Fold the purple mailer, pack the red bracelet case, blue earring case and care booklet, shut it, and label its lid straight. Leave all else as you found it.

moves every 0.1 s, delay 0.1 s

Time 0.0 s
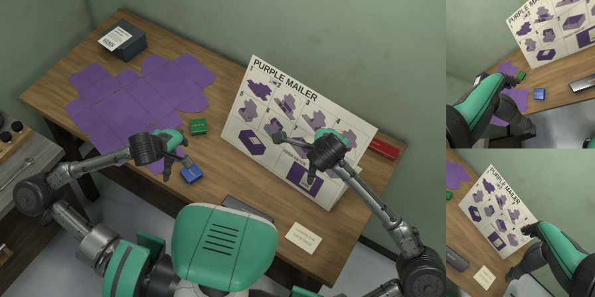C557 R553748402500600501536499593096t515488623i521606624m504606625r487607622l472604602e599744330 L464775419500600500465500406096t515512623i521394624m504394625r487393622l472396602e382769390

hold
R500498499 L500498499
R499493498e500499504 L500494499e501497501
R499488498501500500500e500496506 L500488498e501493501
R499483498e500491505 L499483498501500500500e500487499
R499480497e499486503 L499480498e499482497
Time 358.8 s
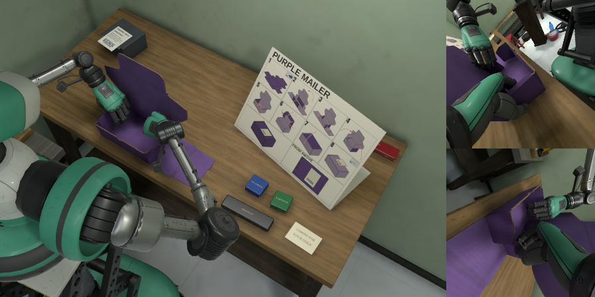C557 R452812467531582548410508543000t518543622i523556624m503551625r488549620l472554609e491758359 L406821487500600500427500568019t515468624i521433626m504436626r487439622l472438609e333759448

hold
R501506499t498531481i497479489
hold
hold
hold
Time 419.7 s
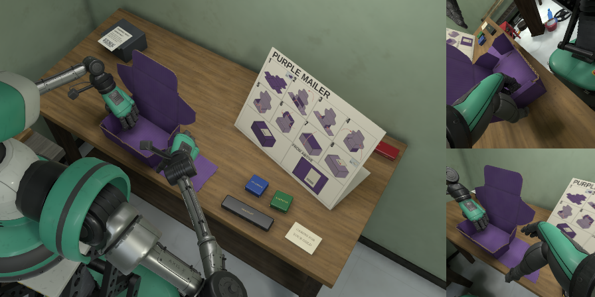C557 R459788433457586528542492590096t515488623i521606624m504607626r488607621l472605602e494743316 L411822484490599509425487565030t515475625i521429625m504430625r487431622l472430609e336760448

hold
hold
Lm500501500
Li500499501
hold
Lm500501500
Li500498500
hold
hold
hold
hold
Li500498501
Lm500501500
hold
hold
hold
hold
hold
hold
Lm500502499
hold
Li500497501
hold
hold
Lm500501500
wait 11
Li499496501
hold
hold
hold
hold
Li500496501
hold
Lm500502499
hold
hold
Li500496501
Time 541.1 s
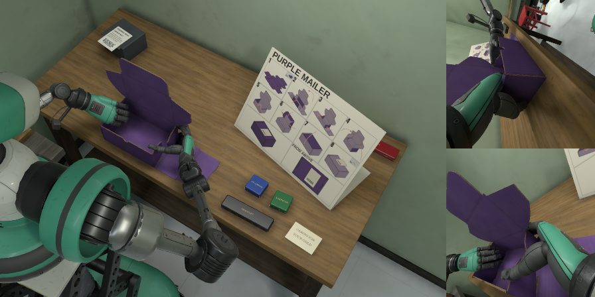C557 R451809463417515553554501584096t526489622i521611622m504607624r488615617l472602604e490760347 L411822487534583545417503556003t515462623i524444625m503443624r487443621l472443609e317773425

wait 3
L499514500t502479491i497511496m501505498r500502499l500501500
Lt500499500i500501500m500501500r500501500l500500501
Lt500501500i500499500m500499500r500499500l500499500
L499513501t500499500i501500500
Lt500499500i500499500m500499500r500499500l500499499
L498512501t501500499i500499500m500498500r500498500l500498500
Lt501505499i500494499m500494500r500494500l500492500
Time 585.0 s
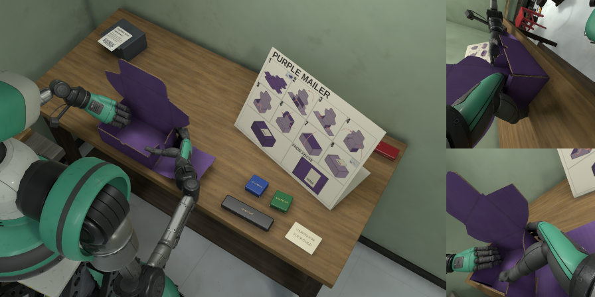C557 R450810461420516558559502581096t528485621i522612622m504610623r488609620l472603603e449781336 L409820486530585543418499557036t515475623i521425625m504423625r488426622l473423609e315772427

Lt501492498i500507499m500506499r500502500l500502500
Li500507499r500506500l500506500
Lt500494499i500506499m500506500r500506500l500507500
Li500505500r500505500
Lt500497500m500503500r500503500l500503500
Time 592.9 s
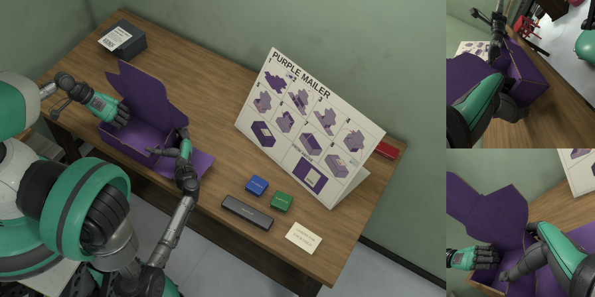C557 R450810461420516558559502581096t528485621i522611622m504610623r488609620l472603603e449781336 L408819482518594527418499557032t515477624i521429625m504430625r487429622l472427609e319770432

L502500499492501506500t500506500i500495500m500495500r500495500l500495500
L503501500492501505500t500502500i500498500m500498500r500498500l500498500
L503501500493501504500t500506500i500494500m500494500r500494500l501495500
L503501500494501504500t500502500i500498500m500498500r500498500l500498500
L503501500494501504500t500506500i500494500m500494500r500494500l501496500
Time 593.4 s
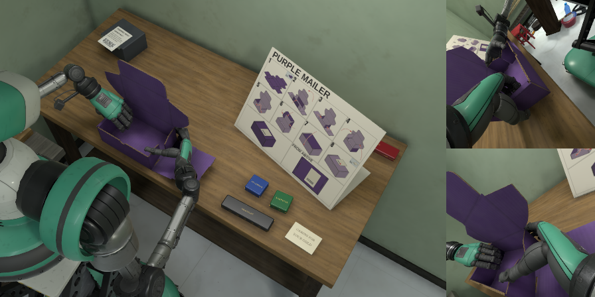C557 R450810461420516558559502581096t528484621i522611622m504610623r488609620l472603603e449781336 L409820480508599512419500558044t515482624i521424625m504424625r487423622l472421609e326768437

L503501501495501504500t500502500i500498500m500498500r500498500l500498500
L503503501495501504500t500507500i500494500m500494500r500494500l501496501
L503505501495501504500t500502500i500499500m500498500r500498500l500497500
L502509501496500503500t500504500i500496500m500496500r500496500l500496500
L501513500
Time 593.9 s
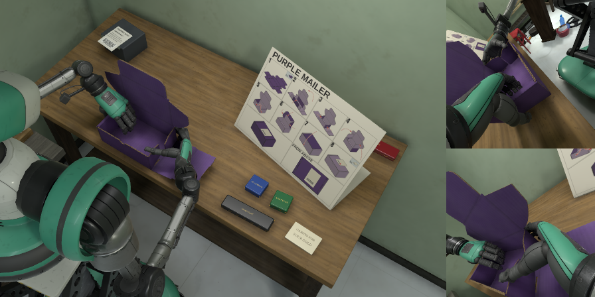C557 R450810461420516558559502581096t528484621i522611622m504610623r488609620l472603603e449781336 L410821480501600502420500560057t515489625i521417625m504417625r487416622l473415610e333766441

L500510500l500498500
hold
hold
R500500500496500503500t491499499 Lm500498501
R500497500490500507500i499499500r500501499l500502499
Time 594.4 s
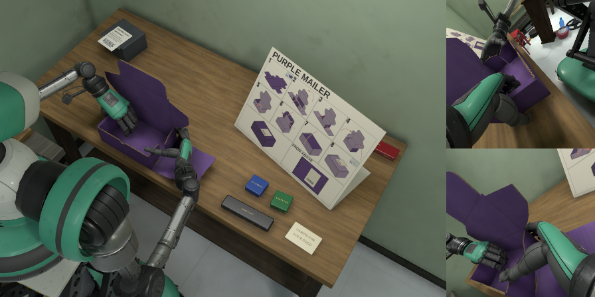C557 R450810461420516558559502581096t528484621i522611622m504610623r488609620l472603603e449781336 L410823480501600499420501560060t515491625i521416625m504416625r487414622l473412609e334766441

R502493501488500509500t490497498i499501498m500503498r500504498l500505497 Li500498500
R505490501488500509500r500504498l500507495
R515491496491500506500i500502499r500503498l500504497 Lm500497501
R525493489496500503500t499500501i500500501m500500501r499500500 Li499498501
R532495484t499505502i500499501m500498501r500499500
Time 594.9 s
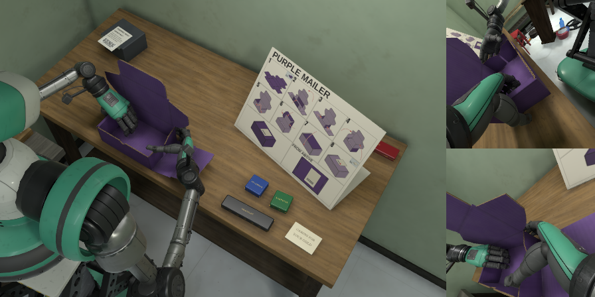C557 R453806460418516555557525578096t516482619i521612620m504613622r488613618l473607600e462777333 L411823480501600499420501560060t515491625i521416625m504416625r487414622l473412609e334766441

R534495482501499500500t500502501i500498501m500498501r500498501l499502499 Li499497501
R535496482501499499500i500498501r500498501 L500506500i499497500m500497501
R533497483501500499500e508493492
R521499489e505495495
R507500497501500500500e501499498
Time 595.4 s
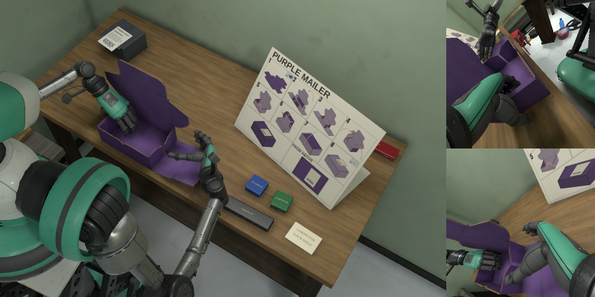C557 R470804450418516555557525578096t515484621i521610622m504611623r487611619l472608600e466774327 L410823480501600499420502560061t515491625i521415626m504415625r487414622l473412609e334766441

hold
R500500501
hold
Rt500501500
Rt500502501i500498501m500498501 Li500497499
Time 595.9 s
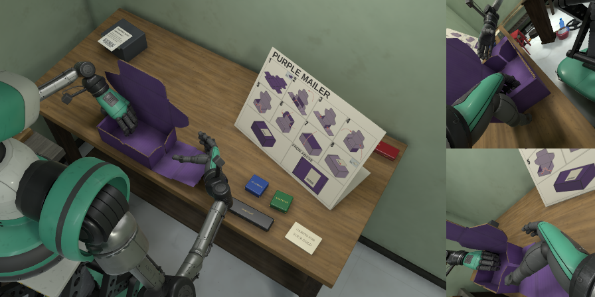C557 R472803449418515555557524579096t515484621i521610622m504611623r487611619l472608600e467773327 L410823480501600499420502560061t515491625i521415626m504415625r487414622l473412609e334766441

Rt500503502i500497502m500497502r500498501l500499501
Rt500503502i500497502m500496502r500497502l500497502 Lm499497501
Rr500497502l500496502 Li500501500
hold
Li500502501m499496502
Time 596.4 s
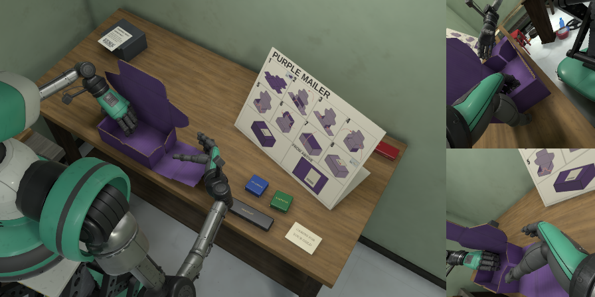C557 R472803449418515555557524579096t515487623i521606624m504607625r487608621l472604602e467773327 L411823480501600499420501560062t515491625i521413625m504415625r487414622l473412609e334766441

Li500502501
hold
R500498499500499498500 Li500502500
R501492494502496493500e494501496 Li500503500m499495502
R503485486503493485500e486504493
R507483476502492478500e480504488 Lm498495502
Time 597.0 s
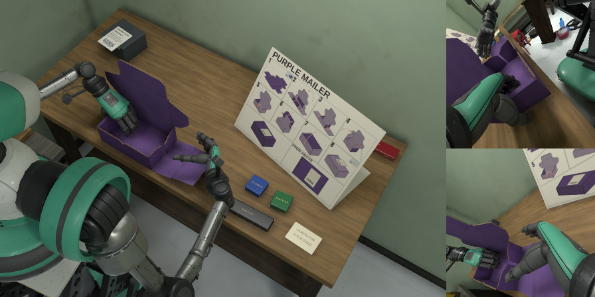C557 R472801447417520552555519581096t515487623i521606624m504607625r487607621l472604602e466773326 L411823480501600499420502560061t515491625i521414626m504416625r487414622l473412609e334766441

R513485466499492473500e477503485
R521491457495493470500e476501484 Lm498494502
R526497452491495471500e477500485
R526500454489497475500e480499487
R521501463489499482500e485499490 Lm499494501
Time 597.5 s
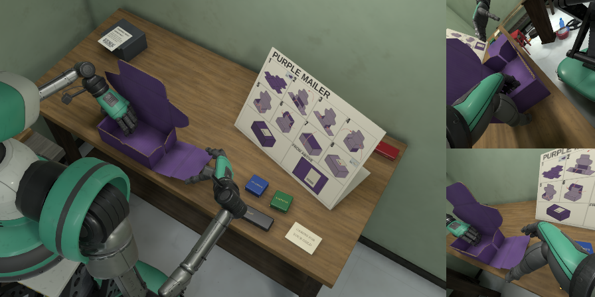C557 R482798425433563539550499587096t515487623i521606624m504606625r487607621l472604602e454774318 L411823480501600499420502560061t515491625i521415626m504415625r487414622l473412609e334766441

R513501478493500490500e492499495
Li501501499
R501501500499499499500 Lm499494501
hold
Li500499501m499494502
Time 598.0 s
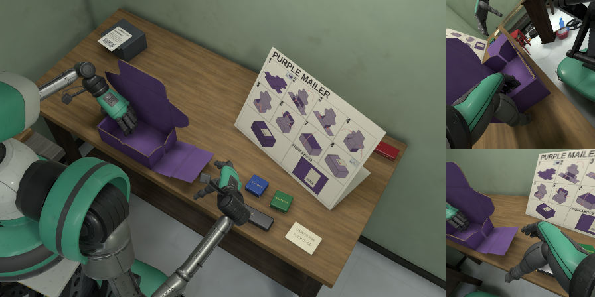C557 R487798417442575533550500587096t515488623i521606624m504606625r487607621l472604602e450774316 L410823480501600499420501560061t515491625i522416625m504415625r487414622l473412609e334766441

R500500501500500501500t500503501i500497501m500497500r500497500l500500501
R500502501
R501503501501500502500t500504501i500497501m500496500r500497500l500497502 Li499498500
R501504501t500506502i500494502r500497500l500496502
R501504501501500502500t500501500i500498500l500498501
R500504502t500504501i500497501m500498501r500496500l500499501
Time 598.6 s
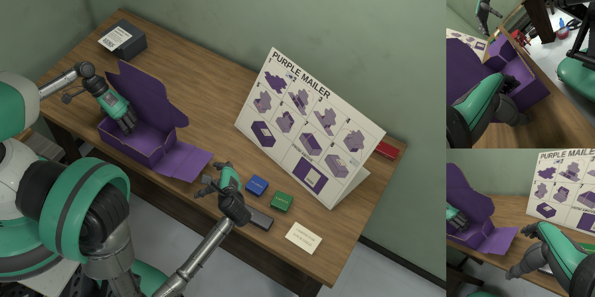C557 R487799417441573534550500587095t515492624i521602626m504602625r488603621l472602604e450774316 L410823480501600499420502560061t515491625i521416626m504414625r487414622l473412609e334766441

R500504502501500501500t500516503i500494502m500495501r500494500l500496502 Li500498500
R501504501501500502500t499503500i500503499m500496500r500497500l500501500
R501504501t500499499i500499499m500496500r500495500l500498501
R501504501500500502500t500495498i500501499m500496500r500496500l500495502 Li500500499
R500504502501500502500t500500499i500495499m500495500r500495500 Li500501500
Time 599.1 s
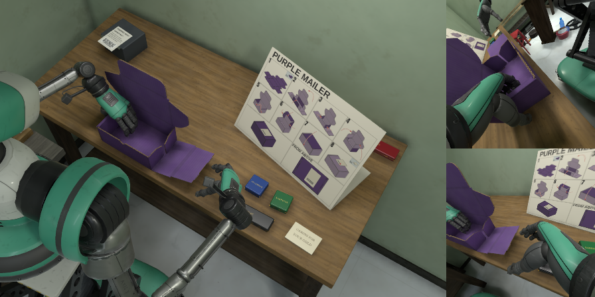C557 R487801418439571535550500587083t515499626i521598626m504597625r488597621l472600605e449775317 L410823480501600499420501560062t515491625i521414625m504415625r487414622l473412609e334766441

R500504502t500502499i500498499r500496500l500494503
R500504501501500501500t500503500i500495500m500495500r500495500l501494502
R501504501501500502500t500504500i500496500m500495500r500496500
R501504501t500505500i500495500m500495500r500495500l500495501
R501504501500500502500m500495500r500496500 Lm498494502
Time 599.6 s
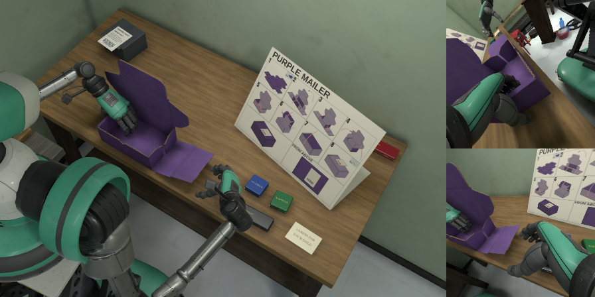C557 R486803418436568536549500587074t515501625i520591626m504590626r488589621l473589609e449775317 L410823480501600499420501560062t515491625i521414625m504415625r487414622l473412609e334766441

R500504501t500504500i501496500m500495500r500495500l500496500
R500504502501500502500t500505500i501495500m500495500r500496500l500497500 Li500501500
R500504502t500505500i500495500m500495500r500495500l500495500
R501504501501500502500t500505500i500495500m500495500r500496500
R501504501501500502500t500505500i500495500m500495500r500495500l500495500 Lm499493502
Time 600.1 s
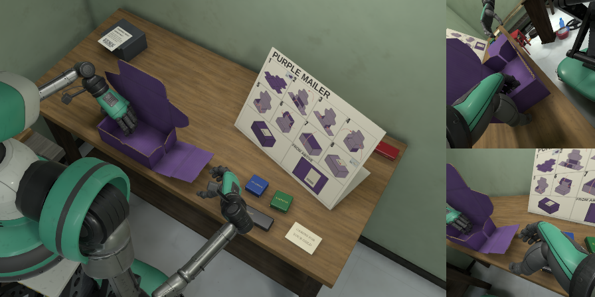C557 R486805418434566537549500587059t515509624i521584625m504582626r488582621l473583609e449776318 L410823480501600499420502560061t515491625i521415625m504415625r487414622l473412609e334766441

R501505502501500502500t500504500i500495500m500496500r500496500
R500505502501500502500t500504500i500495500m500495500r500495500l500495500 Lm499493501
R500505502501500502500t500504500i500495500
R501505502501501502500t500504500i500495500m499495500r500495500l500495500
R501505502501501502500t500505500i500495500
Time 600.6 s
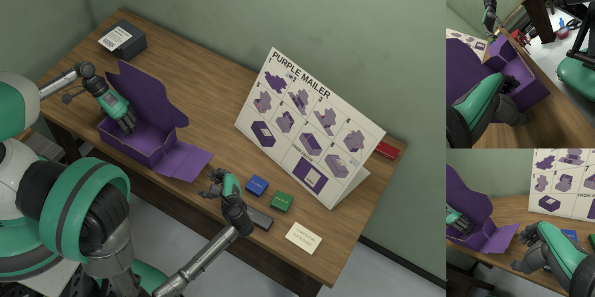C557 R486807419432562538549500587045t515515624i521576626m505574626r488575621l473576609e448776320 L410823480501600499420501560061t515491625i521415625m504415625r487414622l473412609e334766441

R500505502502501503500t500505500i500495500m500494500r500495500l500495500
R500506502502501503500t500505500i500495500r500496500
R500507503502501504500t500505500i500495500m500495500r500495500l500495500 Li501500500
R500507504502501504500t500505500i500495500
R500508504503502505500t500505500i500494500m500495500r500495500l500495500
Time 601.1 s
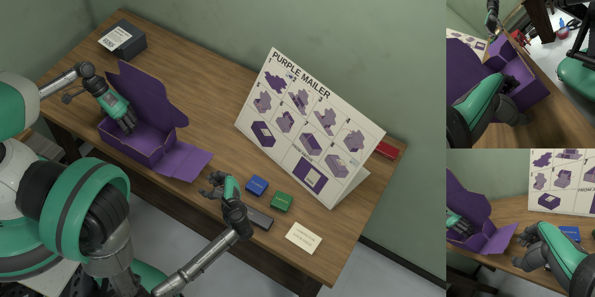C557 R486810420429557542551500586030t515523624i521568626m504567626r488568621l472569609e447777322 L410823480501600499420501560062t515491625i521414625m504414625r487414622l473412609e334766441

R500509504503503506500t500505500 Li500501500m498493502
R498510506503503506500t500505500i500496500m500496500r500496500l500496500e500501502
R493508509503502504500t499505500e503498497
R489506511502502503500t500502499m500499499e502498496 Lm499494502
R485503513t501510497i500494498m500497498e497500499
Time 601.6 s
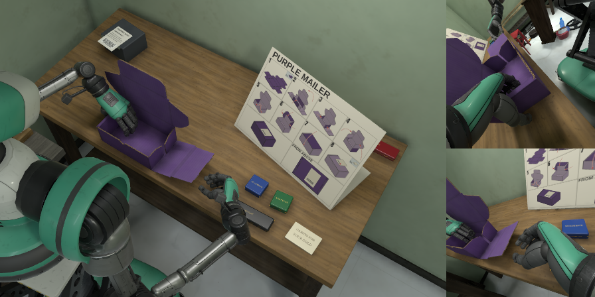C557 R484814423426548548554500584016t515530625i521561626m504561626r488562621l472563609e447778323 L410823480501600499420501560062t515491625i521415625m504414625r487414622l473412609e334766441

R485502512t500502500i500499500m500499500
R491500508i500501500m500501501 Lm499494502
hold
hold
R492498505e501498495
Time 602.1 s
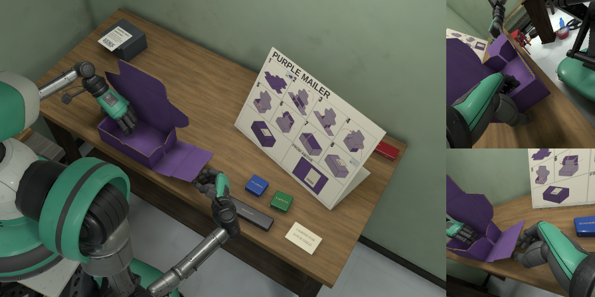C557 R479815428426547549555500583012t515533624i521560625m504560625r488561621l472563609e445778323 L410823480501600499420502560062t515491625i521415625m504414625r487414622l473412609e334766441

R483495509i500501500e498498494
R477493511500499499500 Lm499494502
R474491511501498498500t500497500i500503500m500502500r500502500l500503500e495498494
R474487510503495495500e499497493
R476483509505492491500m500503500r500503500l500503500
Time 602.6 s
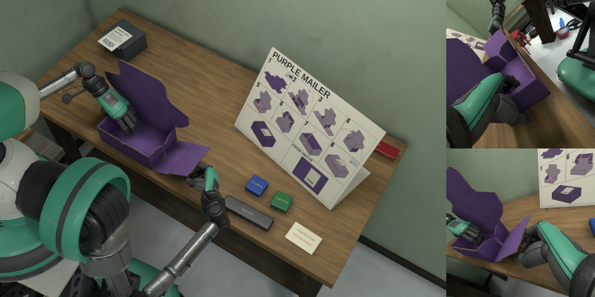C557 R470812432426547548554499584014t515532624i521561625m504561625r488562621l472564609e444777321 L410823480502600499420502560061t515491625i521415625m504414625r487414622l473412609e334766441

R478484508506489489500t500497500i500503500m500503500r500503500l500503500
R480486508506488488500i500503500m500503500r500503500
R482488508507487488500t500496500i500505500m500503500r500504500l500503500
R483490507507487488500 Lm499495501
R483491507507488488500t500496500i500505500m500504500r500503500l500504500
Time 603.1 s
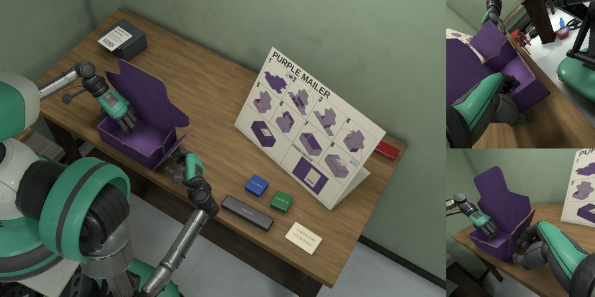C557 R458804435429558539535481592023t515528624i521566625m504566625r488567621l472568609e446777320 L411823480502600499420502560061t515491625i521415625m504414626r487414622l473412609e334766441

R484493507506489488500t500498500m500503500
R490496505504493492500i500503501 Li500499500
Lm500495502
hold
hold
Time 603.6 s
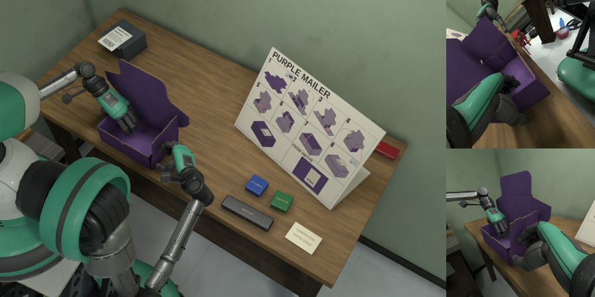C557 R452802437433566534516468593031t515525624i521571626m504569626r488569621l472572609e448777322 L411823480501600499420502560062t515491625i521415625m504414625r487414622l473412609e334766441

R496500503502495496500t500498500i500502500m500502500r500502500l500502500
R490499506505490490500t500497500i500503500r500503500
R488498508506488488500t500496500i501504500m500503500r500504500l500503500
R488498507506488488500r500502500
R490499507506488488500t500497500i501504500m500503500r500503500l500503500
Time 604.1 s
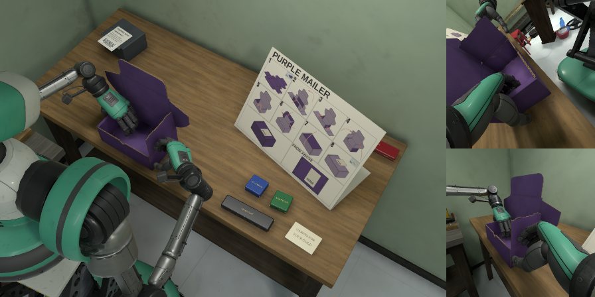C557 R449802439438572531502462592035t515522624i521573626m504572626r488572622l472574609e451777324 L411823480501600500420501560062t515491625i521414625m504414625r487414622l473412609e334766441

R490500508507488488500i501505500 Lm499495501
R491500509507488488500t500497500i501508500m500503500r500503500l500503500
R492501510506488488500i501509500
R493502510506488488500t500497500i501510500m500503500r500503500l500503500 Lm498494502
R494504510506488488500i500508500 Li500501500
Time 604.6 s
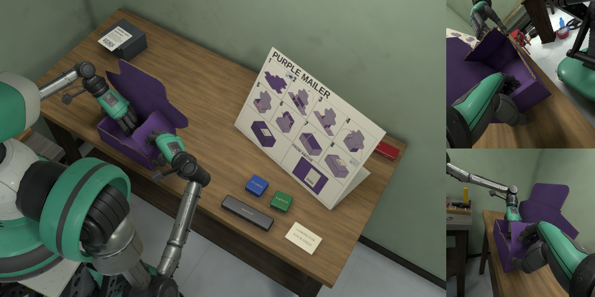C557 R445801443449581528473454584042t515518624i521576625m504575625r488576622l472578609e457778330 L411823480501600500420501560062t515491625i521414625m504415625r487414622l473412609e334766441

R495505511506488488500t500497500i500506500m500507501r500503500l500503500 Lm498494502
R496506512506488488500t501497500i499501500m500509501
R498507512506488488500t501497500i499498500m500510501r500503500l500503500
R500508512505489488500i500496500m500508501r500501500l500501500 Lm499493502
R501509512501489488500
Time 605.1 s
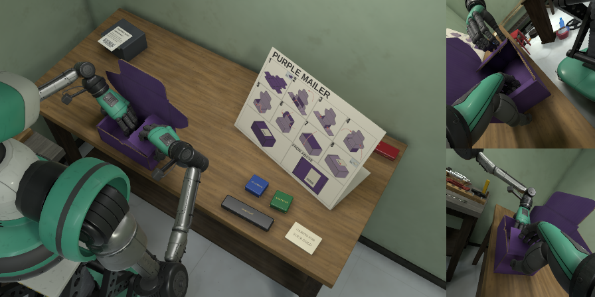C557 R443804448462588528445454570053t515514624i521583625m504580624r488580622l472582609e463778338 L410823480501600499420501560061t515491625i521415625m504415625r487414622l473412609e334766441

R502510511497488487500t500502500i500498501m500500501r500498500l500498500
R502510511494489488500i500498500m500496500
R503510510492491489500i500498500m500495500
R502506506494495493500i500499500m500500499r500498500l500498500
Rt500506499i500497500m500499500r500497500l500497500
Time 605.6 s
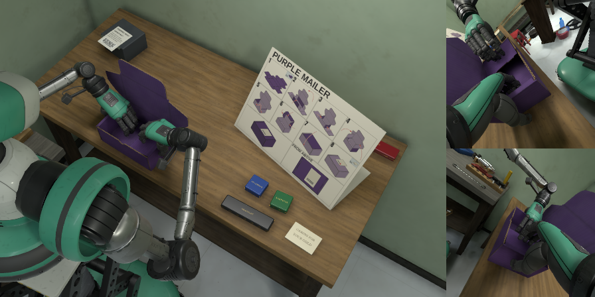C557 R444809453478596517424472558050t515515624i521579625m504582625r488579622l472581609e469776351 L410823480501600499420501560061t515491625i521415625m504415625r487414622l473412609e334766441

Rt500507499
R501500501500500500500t500507499i499496500r500498500l500498500
Rt500496501i499500500m500496500r500502500l500502500
R501501501501500499500t500500501i500499500m500499500r500499500l500499500 Lm498493502
R501503503505498495500t500507500i500496500m500499500r500498500l500498500
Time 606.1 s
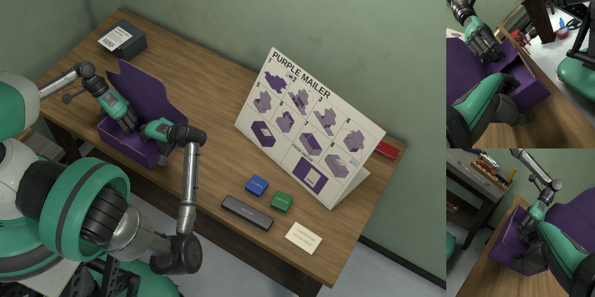C557 R444809454480597515422475557047t515517624i521578625m504581625r488577622l472579609e470775352 L410823480501600499420501560061t515491625i521415625m504415625r487414622l473412609e334766441

R502505504509496491500t500508499m500499500
R503505505511496489500t500507499i500495500m500498500r500498500l500498500
R503507506511497489500t499506499
R502509507512498489500
R503510507513499489500e493504488 Lm500493501
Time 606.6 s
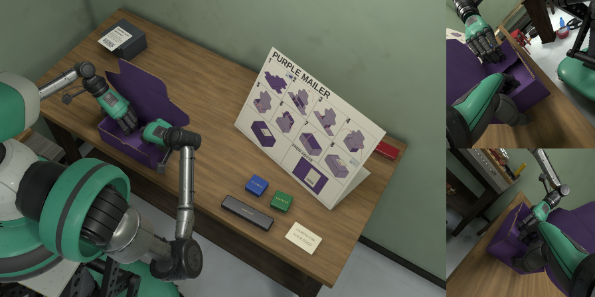C557 R446811456495595530415480549042t517521624i521576625m504579625r488574622l472576609e470775349 L411823480501600500420501560061t515491625i521415625m503415625r487414622l473412609e334766441

R503510506513500489500
R503510506513501489500t498509499i499496500m500498500r500498500l500498500 Lm501493501
R503511506514501490500t498510498i499495499 Lm501493502
R503511505514500491500t499511498i500494499m500497499
R501507503509500494500t499512498i500494499m500497499r500499500l500499500 Lm501494502
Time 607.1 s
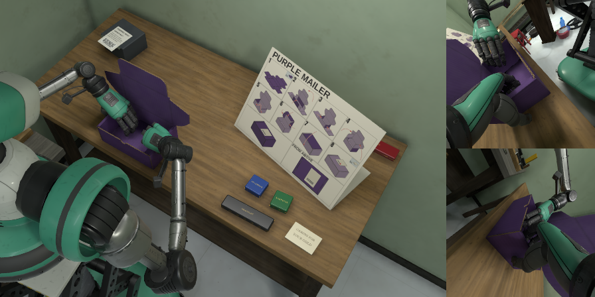C557 R448815459513584552412485546037t515523624i521573625m504577625r488572622l472574609e467777342 L411823480501600500420501559062t515491625i521415625m503414625r487414622l473412609e334766441

R500504503t500512498r500499500l500499500
Rt501512498i500495499m500498500r500498500l500498500 Lm502493502
Rt501513497i500494499m500498500
Rt501509498i500497499m500499500
Rt501505499i500499500m500501500
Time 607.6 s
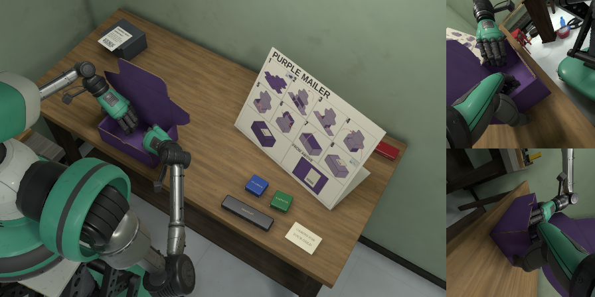C557 R449816459517581556412487545030t515526623i521570624m504573624r488570622l472572609e466777340 L411823481501600500419501559061t515491625i521415625m504415625r487414622l473412609e334766441

Rt501503500i500501500 Lm501493501
Rt501501501m500502501
Ri500501501
Rt501501500
Ri500501500m500501500
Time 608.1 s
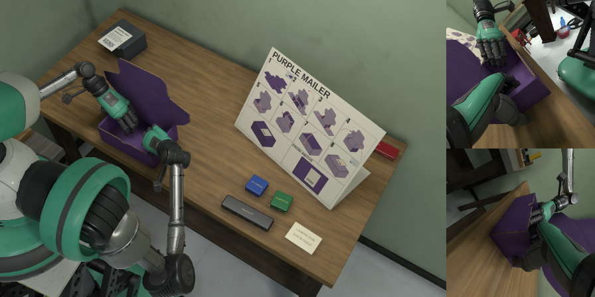C557 R449816459517581556412487545036t515523625i521573625m504575625r488570621l472572609e466777340 L411823481501600500419501559062t515491625i521415625m504414625r487414622l473412609e334766441

hold
Rt500501500 Lm500495502
R500505500502499499500i500499500
R500509499504499498500t500499500i500500501
R500511499503500498500i500501500m500501500r500502500l500502500
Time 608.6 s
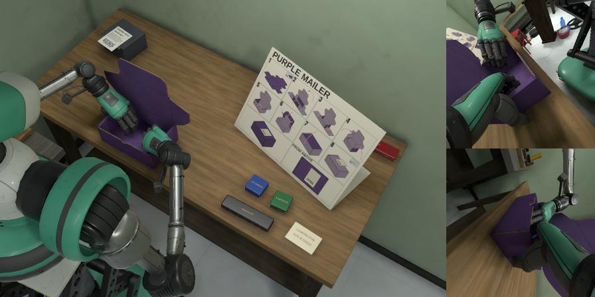C557 R449817459517580558411487544038t515522624i521574625m504576625r488570621l472572609e466777340 L411823481502600500419501559062t515491625i521415625m504414625r487414622l473412609e334766441

R500509500502500498500t500499500m500500501
R500508500502500499500m500498500
R500507500i500499500 Lm501495501
R500506500
Lm501496501
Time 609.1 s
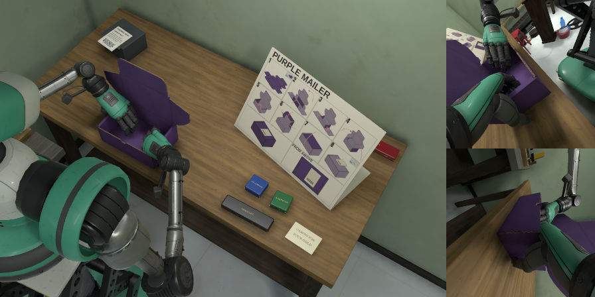C557 R449820460519577561411486544040t515521625i521576625m504575625r488572622l472574609e466777338 L411823481502600500419501559062t515491625i521415625m504414625r487414622l473412609e334766441

Ri500498501 L499506498500501502500
hold
Rt501500500i501498500
Ri501498500
hold
R501507499501500498500i500498500 Li500499500
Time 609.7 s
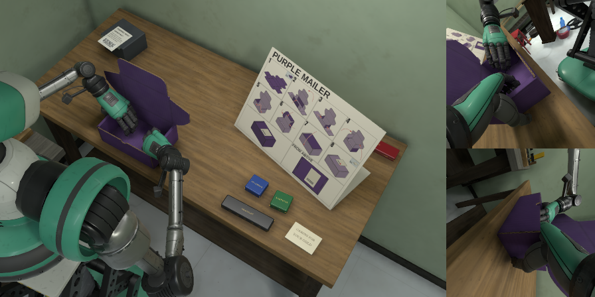C557 R449821459518578560411487544040t515520625i521575626m504575625r488572622l472574609e466777339 L411823481502600500420501559062t515491625i521415625m504414625r487414622l473412609e334766441

R501509499i500498499 Lm501497502
R501511499501500498500i500498499
R501512499501501497500
R501513499
hold
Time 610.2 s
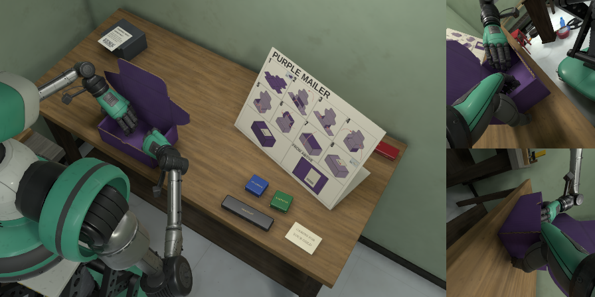C557 R449821459520578559412488546039t515520625i521574625m504575625r488572622l472574609e465777339 L411823480502600500420501559062t515491625i521414625m504414625r487414622l473412609e334766441

R501512499502499498500
hold
hold
R501508499502500498500
R501504500501500498500t500501500m500499500r500499500l500499500
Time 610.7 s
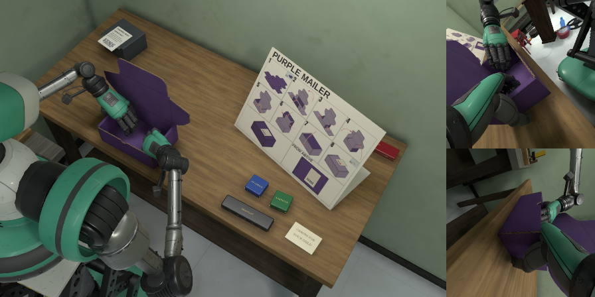C557 R449821459520578559412488545039t515520625i521574625m504575625r488572622l472574609e465777339 L411823480502600500420502559062t515491625i521414625m504414626r487414622l473412609e334766441

R501500500501500498500 L499506499
R501496501501500499500i500498500e496501498 L499506499
R501493501500501500500 Lm501497501
R501491501i499497500
hold
